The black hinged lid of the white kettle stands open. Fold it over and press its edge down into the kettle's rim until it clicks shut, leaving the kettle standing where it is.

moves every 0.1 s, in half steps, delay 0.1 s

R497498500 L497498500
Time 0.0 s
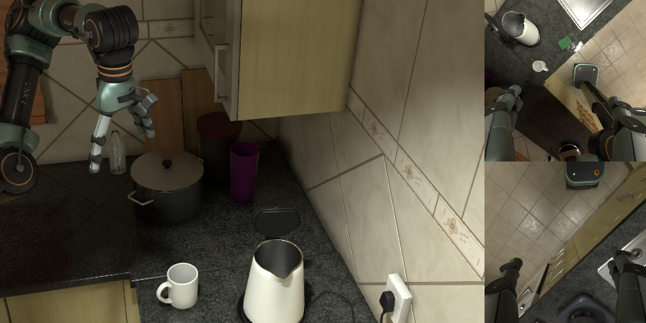C534 R457747316500600500551500586126t500425646i512574647m488574647e392714354 L448662498500600500449500414126t500575645i512426647m488426647e396626554

L510504502500498500500
L531514508501494502500
L557526514500490503500
L579534519500488503500
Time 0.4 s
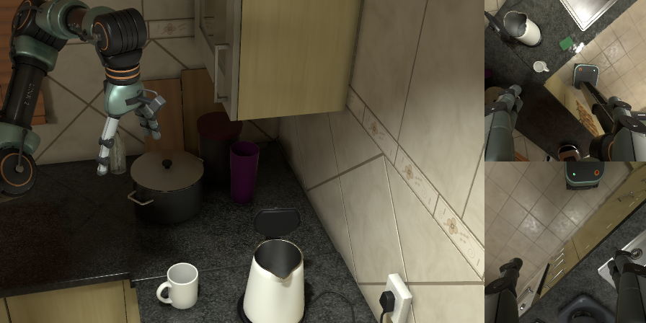C534 R457747315500600500551500586126t500425646i512574647m488574647e392714354 L454665499499600500453499412126t500575645i512426647m488426647e404629556

L591542522500486503500
L592546526500484503500
L585546527500482500500
L583546529500482500500
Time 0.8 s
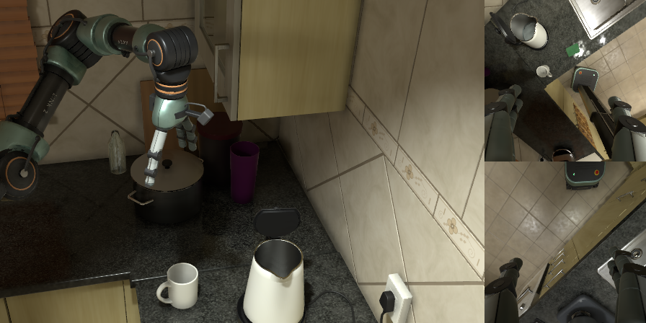C534 R458747316500600500551500586126t500425646i512574647m488574647e392714354 L474675504496600499463497407126t500575645i512426647m488426647e419637557

L581548530499482498500
L578550533499484498500
L580554537497484497500
L577554540497482497500
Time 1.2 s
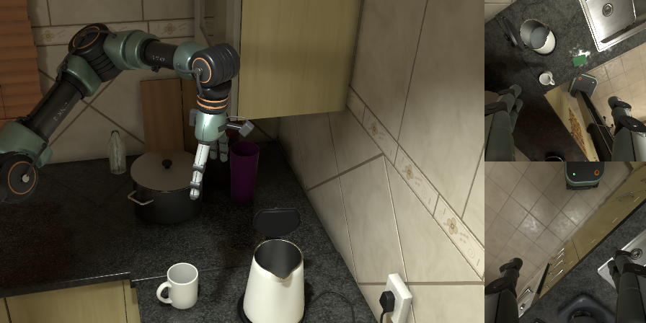C534 R457747316500600500551500586126t500425646i512574647m488574647e392714354 L492686511495600497475495403126t500575645i512426647m488426647e429643555

L575556541496482495500
L571556542496482495500
L568560545495482494500
L565560547496482493500
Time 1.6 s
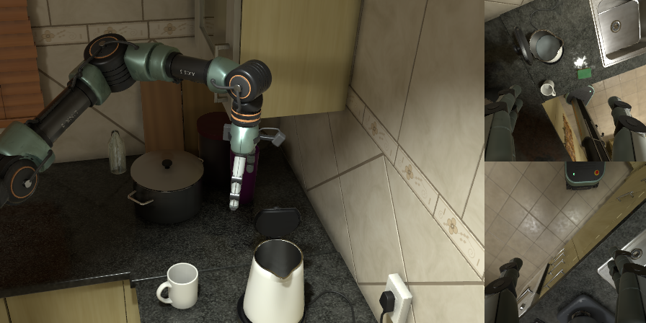C534 R457747316500600500551500586126t500425646i512574647m488574647e392714354 L509699520497600492488492401126t500575645i512426647m488426647e435647553

L563560549495482491500
L562560550495482491500
L556560549495482488500
L549554545496484490500
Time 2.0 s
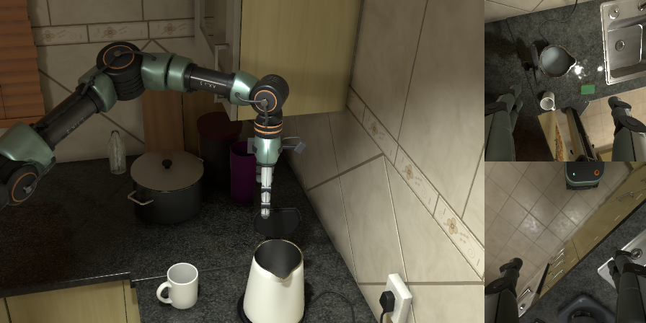C534 R457747316500600500551500586126t500425646i512574647m488574647e392714354 L522713530504599488501488401126t500575645i512426647m488426647e441650550

L536542535496486490500
L526530527498488491500
L513518515
hold
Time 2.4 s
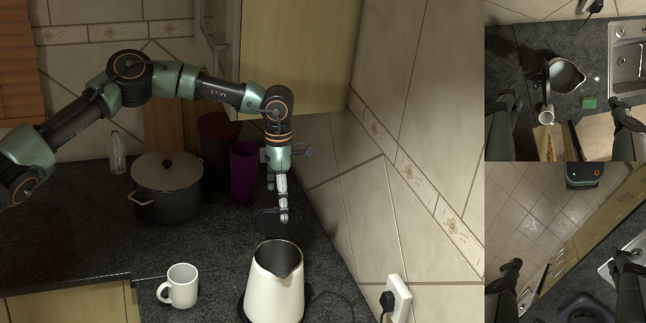C534 R457747316500600500551500586126t500425646i512574647m488574647e392714354 L529721537509599487509486401126t500575645i512426647m488426647e444652548

hold
hold
hold
hold
L492496499
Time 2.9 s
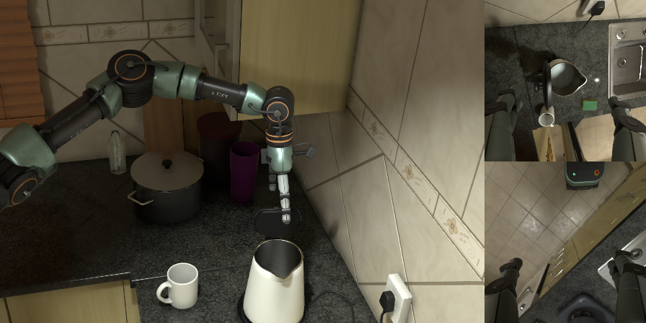C534 R457747316500600500551500586126t500425646i512574647m488574647e392714354 L530721537509599487508486401126t500575645i512426647m488426647e444652548

L490494498
L490494498
hold
hold
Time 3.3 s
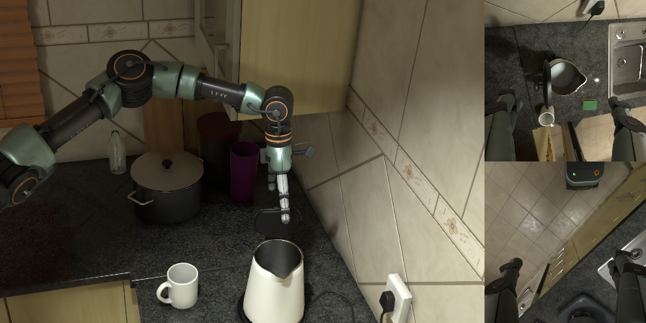C534 R457747316500600500551500586126t500425646i512574647m488574647e392714354 L529721537510599487508486401126t500575645i512426647m488426647e444652549

hold
L498514494
L501532489
L501540480
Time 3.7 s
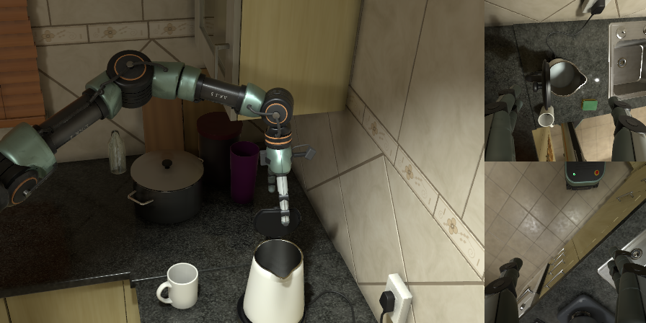C534 R457747316500600500551500586126t500425646i512574647m488574647e392714354 L529724535509599487508486401126t500575645i512426647m488426647e445653547

L501536473
L500524463
L498512454
L498506443
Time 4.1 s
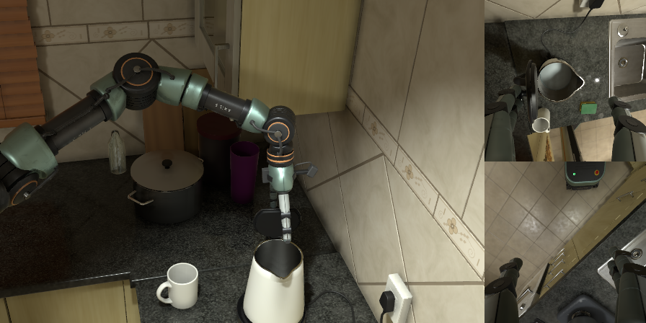C534 R457747316500600500551500586126t500425646i512574647m488574647e392714354 L531731528509599487508486401126t500575645i512426647m488426647e448651544

L500510436
L502518432
L502528432
L502534438
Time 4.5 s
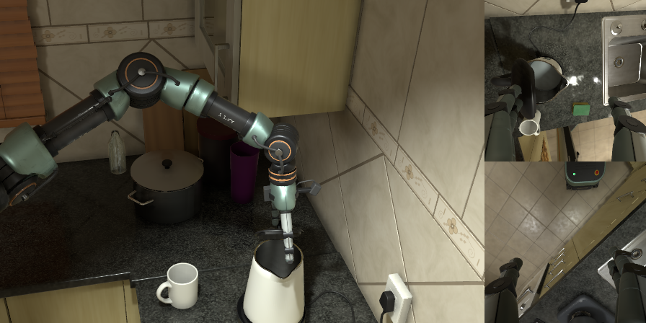C534 R457747316500600500551500586126t500425646i512574647m488574647e392714354 L532735514509599487508486401126t500575645i512426647m488426647e453647534

L501536446
L499536456
L498538467
L497538481
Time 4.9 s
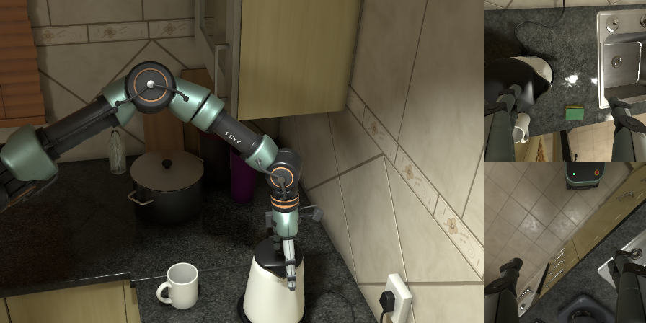C534 R457747316500600500551500586126t500425646i512574647m488574647e392714354 L533744505509599487508486401126t500575645i512426647m488426647e458647526

L496536493
L496530498
L496526501
L494520502
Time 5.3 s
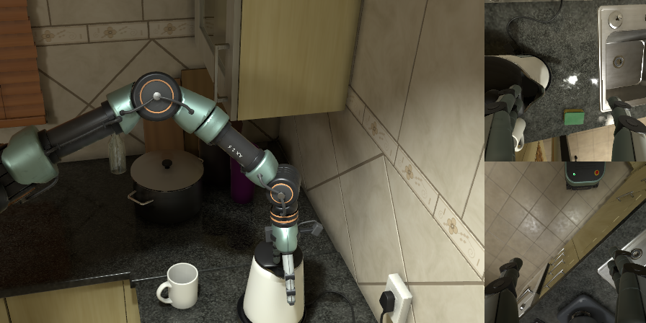C534 R457747316500600500551500586126t500425646i512574647m488574647e392714354 L533751504509599487508486401126t500575645i512426647m488426647e460649523

L494512500
hold
L494510502
L495508504m500502501
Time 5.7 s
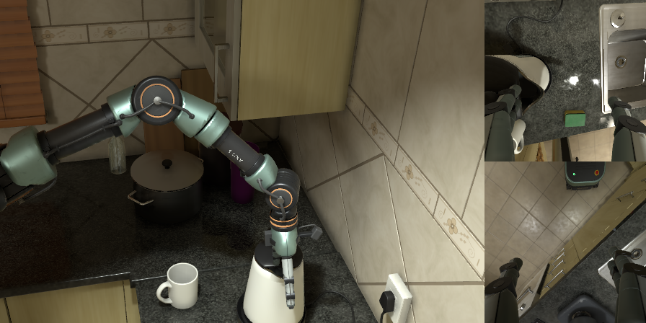C534 R457747315500600500551500586126t500425646i512574647m488574647e392714354 L533752503510599489508488401126t500575645i512426647m488424646e461650522

hold
L495502504m500503501
L495480504
L493452504
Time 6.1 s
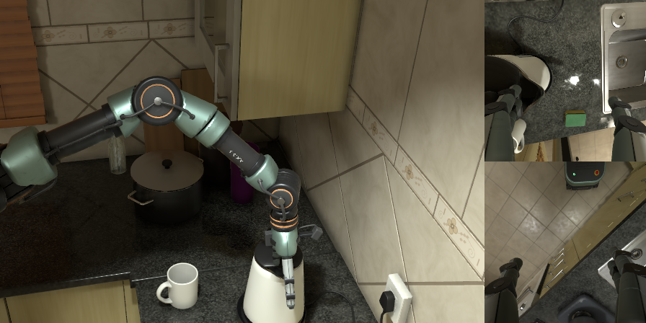C534 R457747315500600500551500586126t500425646i512574647m488574647e392714354 L533751504509599488508488401126t500575645i512426647m488426647e461649522

L479420500m500500501
L459402496499500498500m500499500
L438402493
L423410493
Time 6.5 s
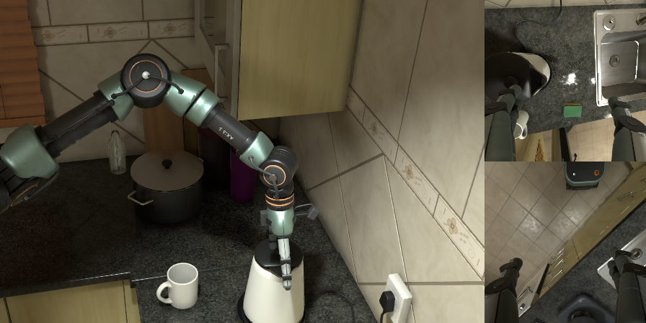C534 R457747316500600500551500586126t500425646i512574647m488574647e392714354 L526733503510599487508486401126t500575645i512426647m488426647e450643535

L418430497
L426446498
L453470498
hold
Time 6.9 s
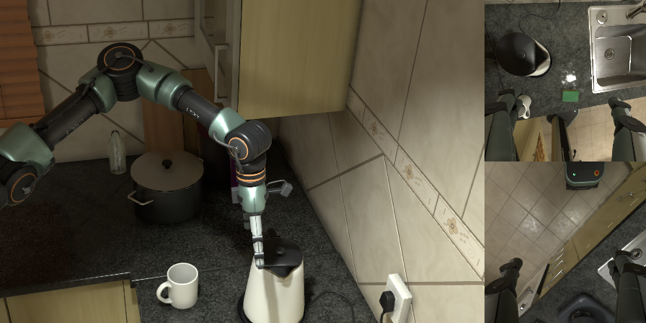C534 R457746316500600500551500586126t500425646i512574647m488574647e392714354 L513721502511598487508486401126t500575645i512426647m488426647e439651552

hold
hold
hold
hold
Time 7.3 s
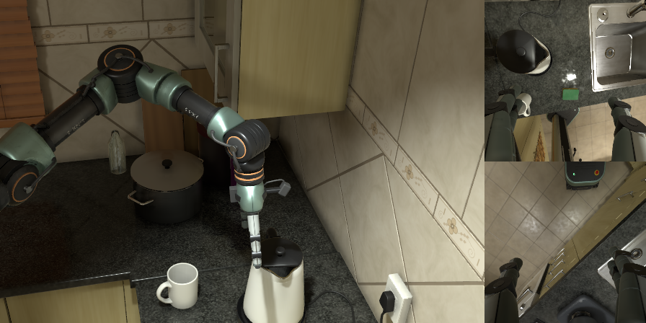C534 R457747315500600500551500586126t500425646i512574647m488574647e392714354 L513722502510599487508486401126t500575645i512426647m488426647e440651552

hold
hold
hold
hold
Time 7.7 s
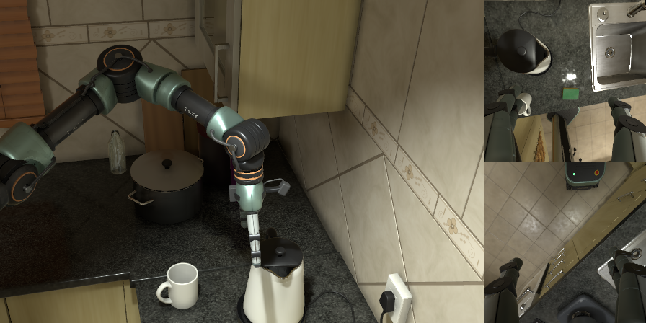C534 R457747316500600500551500586126t500425646i512574647m488574647e392714354 L513722503510599487508486401126t500575645i512426647m488426647e439651552

hold
hold
hold
hold
hold
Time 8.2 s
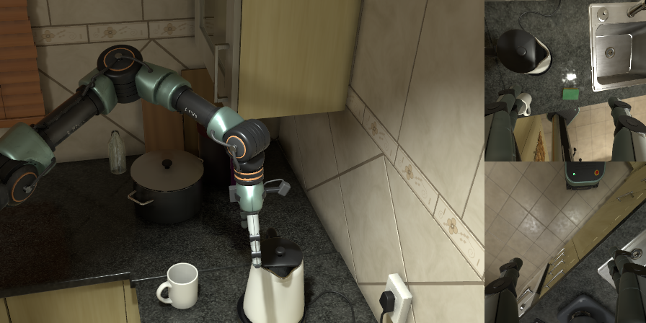C534 R457747316500600500551500586126t500425646i512574647m488574647e392714354 L513722502510599487508486401126t500575645i512426647m488426647e439651552

hold
hold
hold
hold
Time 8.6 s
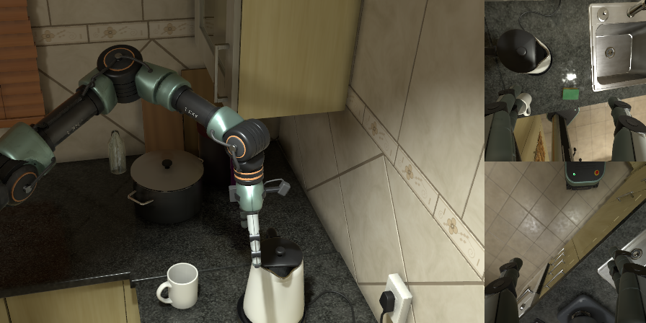C534 R457747316500600500551500586126t500425646i512574647m488574647e392714354 L513722502510599487508486401126t500575645i512426647m488426647e439651552

done
